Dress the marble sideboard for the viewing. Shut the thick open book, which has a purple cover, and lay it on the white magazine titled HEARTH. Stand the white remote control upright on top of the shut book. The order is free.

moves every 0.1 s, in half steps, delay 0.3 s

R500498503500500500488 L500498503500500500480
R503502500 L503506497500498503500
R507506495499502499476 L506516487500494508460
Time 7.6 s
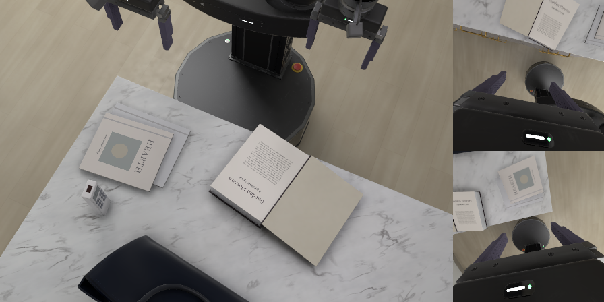C567 R459712401500600500409500542110e456638485 L561712389500600500409500542110e570635473

R514514488497504494500 L513536471501486517500
R522524482494504492470 L523556454498476526460
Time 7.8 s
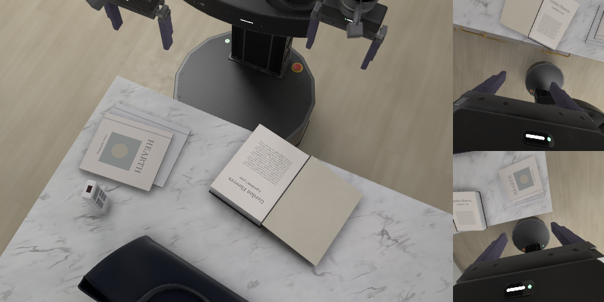C567 R459712401500600500409500542110e457638485 L562712389499600500409499541110e571635472

R528534474494506489500 L528570442499472531460
R535542467492508488475 L529574438500470535460
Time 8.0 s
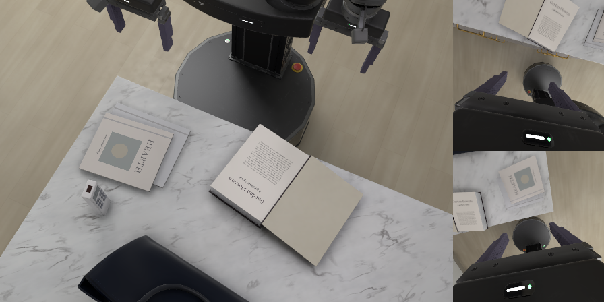C567 R461714399503600499410503544091e457638484 L563718384490600500407491534091e572635469

R539546463491508486500 L531576433500468535460
R539546463489508485500 L530576430498468536461
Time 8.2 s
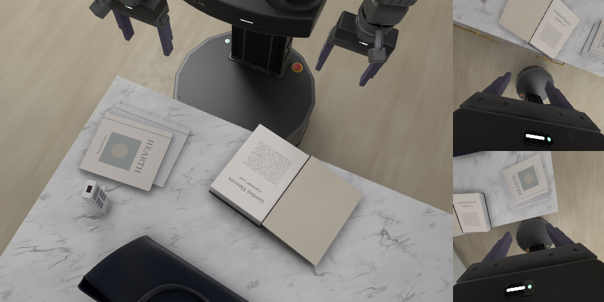C567 R464718397506600497411507545077e457639483 L566724379481598499405482527078e576636461

R539546463488510484500 L531576433498468536500
R542546462489510485500 L531574433498468536500
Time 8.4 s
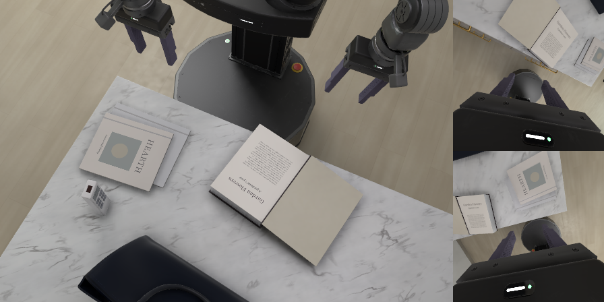C567 R468723392511599494413512548061e458639480 L569733371468595497406469515060e582638452

R539546463489510485500 L532572432499466537500
R539546463491510483500 L533572430499466537500
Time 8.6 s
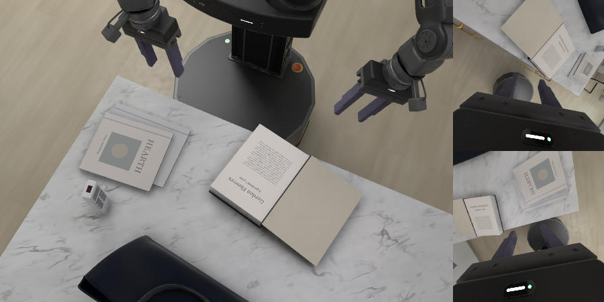C567 R474730387518598488417521551061e458640477 L574744362453588491412453501037e588642443

R534540469491508486500 L532570432499468534500
R527532473491506489500 L531566436499470531500e563582449
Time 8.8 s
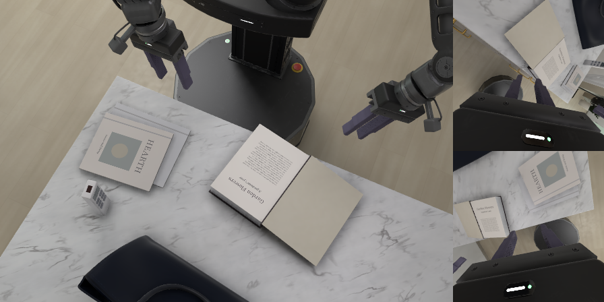C567 R478735382523596484420528553061e459642474 L577752354443580485420441490030e594648434

R519522482492504490500 L524552449497476527500e553572465
R512514489495502493500 L517534467497482519500
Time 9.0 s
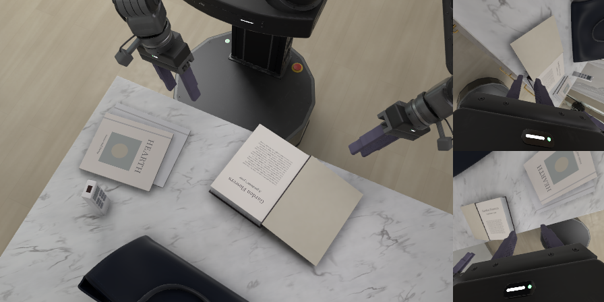C567 R482740378527594481423533555061e459643471 L581760346435573478430432481030e601656426

R506506497 L508516483498490509500
R500502500499502499500 L503502494
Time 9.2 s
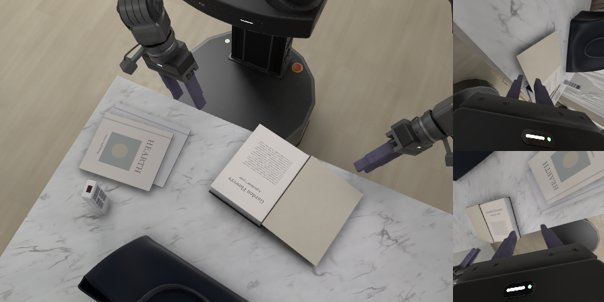C567 R484742376529593478425536555061e459644469 L584766341430566472438425476030e607665422

hold
hold
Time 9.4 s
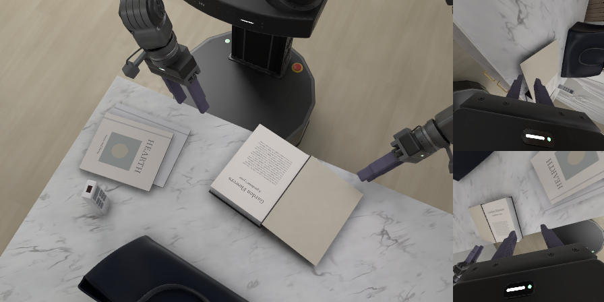C567 R485743376530593478425537555061e459644468 L584767340430565470441424474030e609668421

L499498501
hold
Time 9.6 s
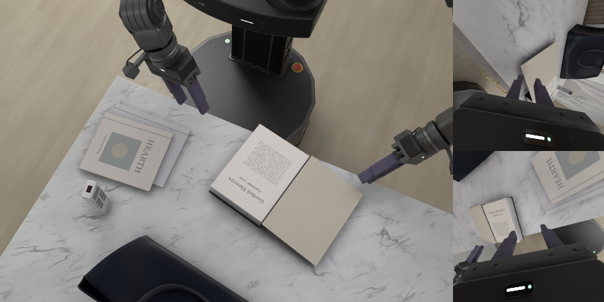C567 R485743376530593477426538555061e459644468 L585767340430565470441424474030e609668421

R499498504
R497496506 L497496503
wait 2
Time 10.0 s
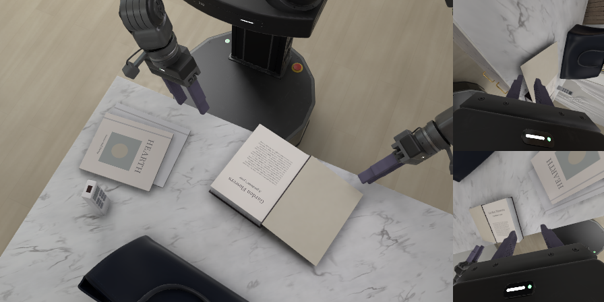C567 R485743376530593477426538555061e459644468 L585767340430565470441424474030e609668421

hold
L493510502
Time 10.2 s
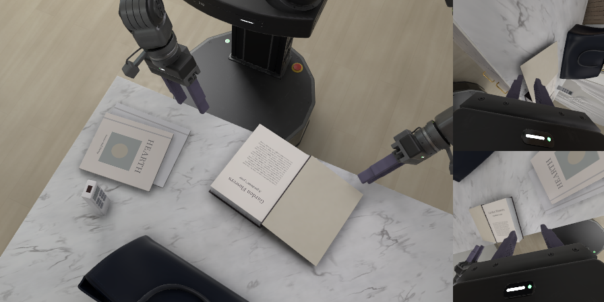C567 R485743376530593477426538555061e458644468 L584767340430565470441424475030e609668421

L489524501
L484534497
L481536494
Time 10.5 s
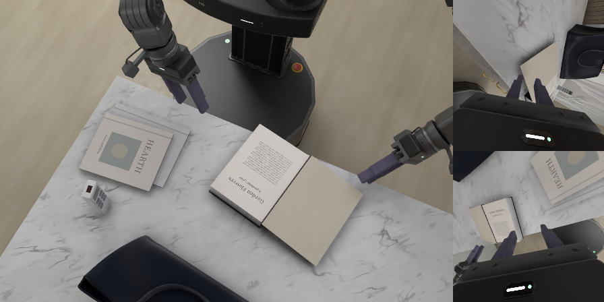C567 R485743376530593477426538555061e458644468 L584767340430565470441424475030e609669420

L477524493
L476510494
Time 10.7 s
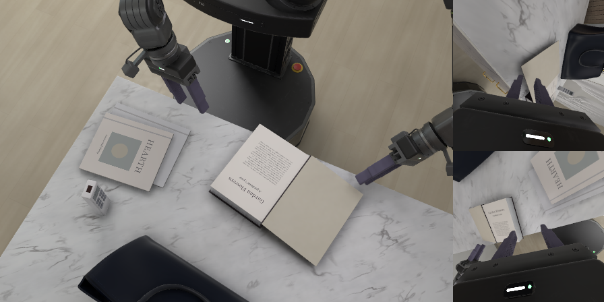C567 R485743376530593477426538555061e458644468 L583771339430565470441424474030e609671419

L478500494
L483496495
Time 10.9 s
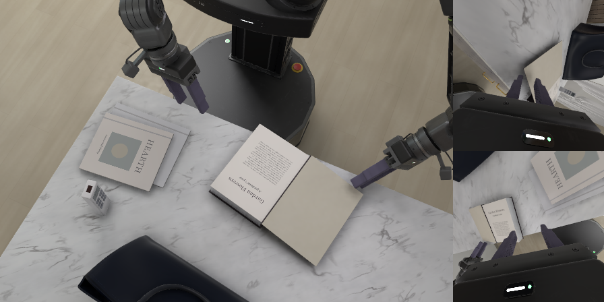C567 R485743376530593477426538555061e458644468 L580775338430564470441424475030e610673417

L489482498499502499500
L493466499498508496500
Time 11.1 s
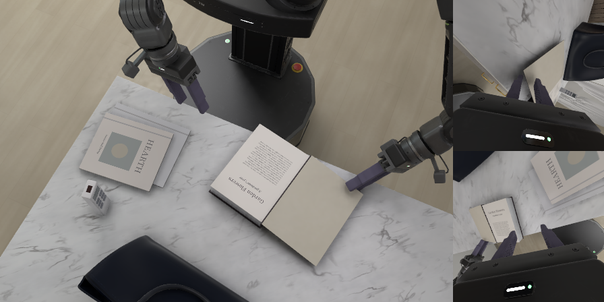C567 R485743376530593477426538555061e458644468 L578776337430565470441424475030e609673417

L494444500498518487500
L493426502499528480500
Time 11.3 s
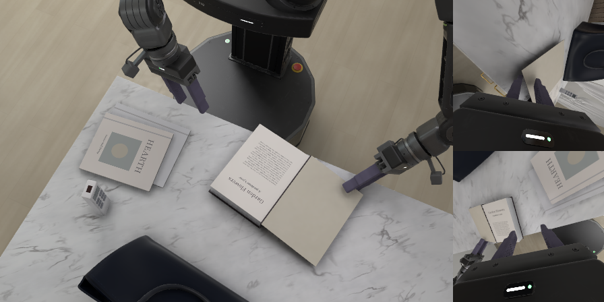C567 R485743376530593477426538555061e458644468 L576774336430565470440424475030e608672417

L488418508497536473500
L482420514496542469500
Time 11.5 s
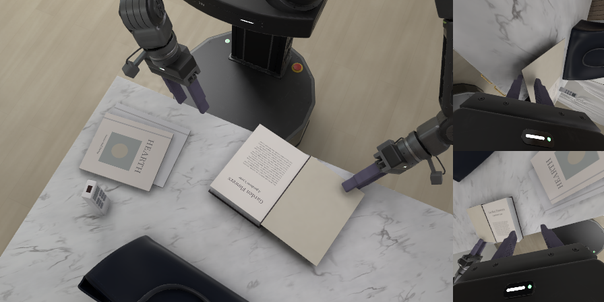C567 R485743376530593477426538555061e458644468 L576769336431568474436426479030e606669417

R500498503 L473422521497546468500
L466426529495546466500
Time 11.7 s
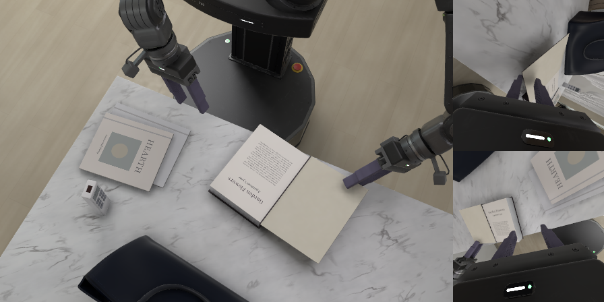C567 R484743376530593477426538555061e458644468 L575762336434572480429431486030e601664418

L459438533495546466500
L452448538497546468500
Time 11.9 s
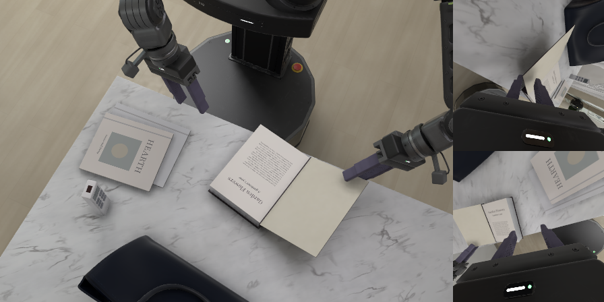C567 R485743376530593477426538555061e458644468 L572752339442581492418443503030e597659419

L447456541497546468500
L444462541495546466500
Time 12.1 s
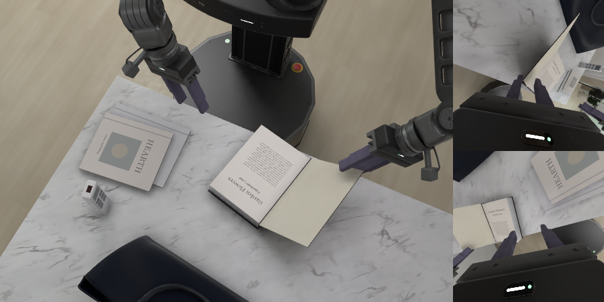C567 R485743376530593477426538555061e459644468 L568745342453588499413454519030e592654421

L437470543494544465500
L432478546492538464503
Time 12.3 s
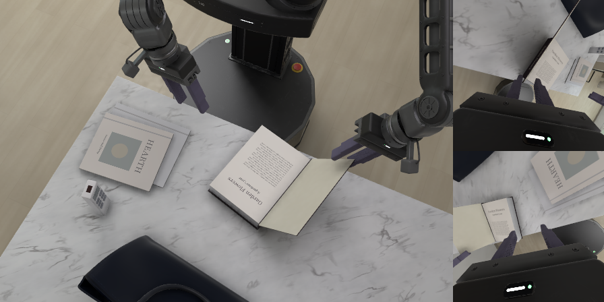C567 R485743376530593478426538555061e459644468 L562740346464593505413465535030e588651423

L429498549487522464500
L429520552478508464513
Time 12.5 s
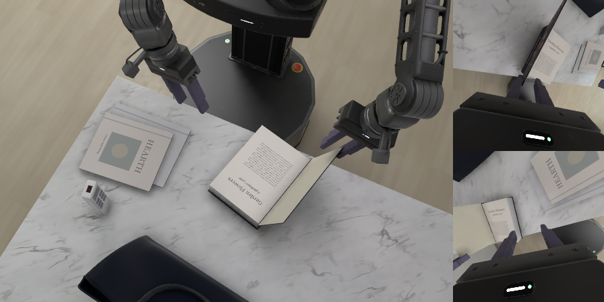C567 R485743376530593477426538555061e459644468 L555737351478597508416477550030e584648426

L433542553477502469500
L439556550479500473509
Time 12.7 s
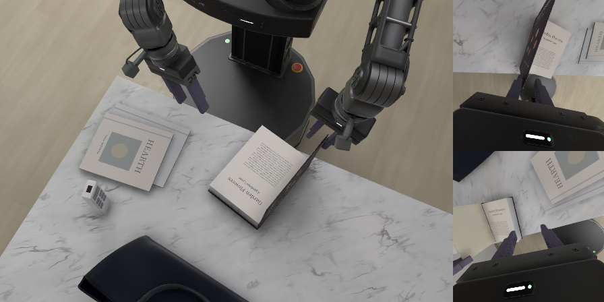C567 R485743376530593478426538555061e459644468 L549736354490599507419488557030e581645429

L446570542483500477500
L451576536485500481500
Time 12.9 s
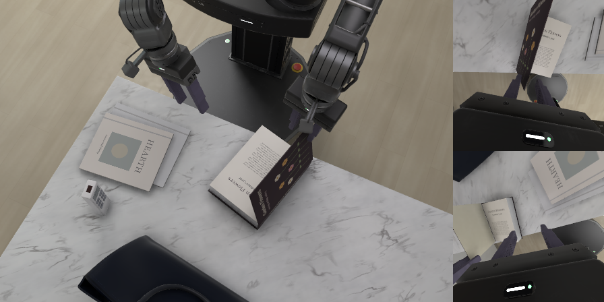C567 R485742376530593477426538555061e459644468 L540741361506600496420507559043e578643431

L463576529488500486500
L473570524491500489500e466526454
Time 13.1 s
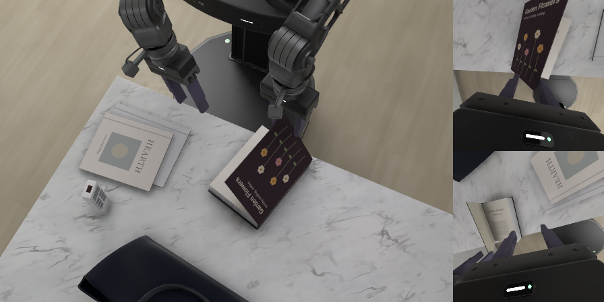C567 R485742376530593477426538555061e459644468 L535747365513599490421517559050e575644428

L478550521495500493500
R501500501 L482522514
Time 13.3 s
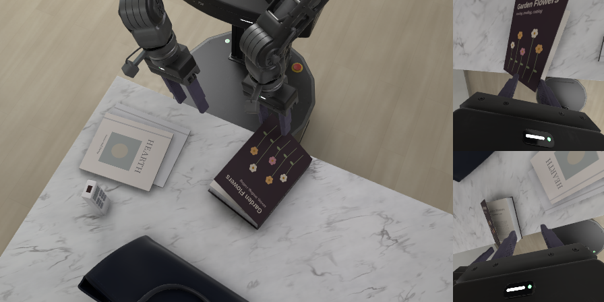C567 R484743376530593477426538555061e459644468 L529758369521596484423527558050e570646423

R510506495 L491484498503498506500
R523516486 L505460477509500514505
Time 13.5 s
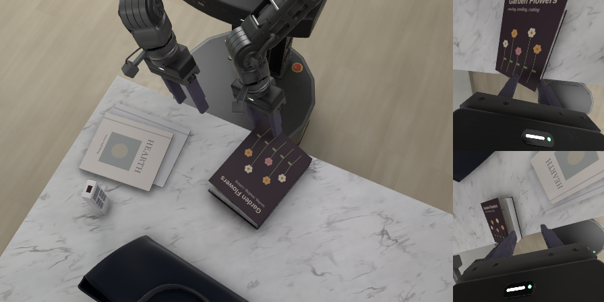C567 R484743376530593477426538555061e459644469 L526764371525595482424530557049e567648419

R542530471 L516472447521500527500
R557542457 L524494419530500541509
